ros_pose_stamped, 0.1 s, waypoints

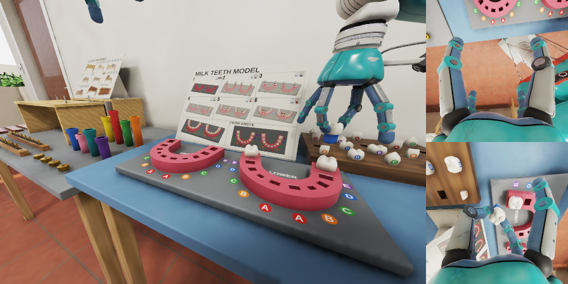R 383 -312 916, 0 0 -100, -4 100 0, 18, tips 0 -16 123, 75 0 122, 0 15 123, -76 0 122. L 391 90 1090, 0 0 -100, 0 -100 0, 126, tips 0 73 123, 73 0 123, 0 -73 123, -73 0 123. Base. Head -13 19. Camera 169 -21 980, 92 -21 -33, -22 -97 0
right_pose: {position: {x: 0.3828, y: -0.3122, z: 0.9165}, orientation: {x: 0.022, y: -1.000, z: 0.001, w: 0.001}}
right_gripper: {position: 0.0183}
right_thumb: {thumb_x: 0.0000, thumb_y: -0.0163, thumb_z: 0.1230}
right_index: {index_x: 0.0751, index_y: 0.0000, index_z: 0.1217}
right_middle: {middle_x: 0.0000, middle_y: 0.0155, middle_z: 0.1231}
right_ring: {ring_x: -0.0758, ring_y: 0.0000, ring_z: 0.1219}
left_pose: {position: {x: 0.3911, y: 0.0903, z: 1.0902}, orientation: {x: -1.000, y: 0.000, z: 0.001, w: 0.001}}
left_gripper: {position: 0.1261}
left_thumb: {thumb_x: 0.0000, thumb_y: 0.0727, thumb_z: 0.1231}
left_index: {index_x: 0.0728, index_y: 0.0000, index_z: 0.1231}
left_middle: {middle_x: 0.0000, middle_y: -0.0728, middle_z: 0.1231}
left_ring: {ring_x: -0.0728, ring_y: 0.0000, ring_z: 0.1231}
base: {forward: 0.0000, left: 0.0000, turn_left: 0.000}
head: {pan: -0.225, tilt: 0.336}

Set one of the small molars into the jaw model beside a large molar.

right_pose: {position: {x: 0.3897, y: -0.2591, z: 0.9168}, orientation: {x: -0.057, y: -0.998, z: -0.001, w: 0.000}}
right_gripper: {position: 0.0033}
right_thumb: {thumb_x: 0.0000, thumb_y: -0.0047, thumb_z: 0.1175}
right_index: {index_x: 0.0758, index_y: 0.0000, index_z: 0.1214}
right_middle: {middle_x: 0.0000, middle_y: 0.0004, middle_z: 0.1153}
right_ring: {ring_x: -0.0754, ring_y: 0.0000, ring_z: 0.1221}
left_pose: {position: {x: 0.3912, y: 0.0904, z: 1.0908}, orientation: {x: -1.000, y: 0.000, z: 0.000, w: 0.000}}
base: {forward: -0.0010, left: 0.0000, turn_left: -0.001}
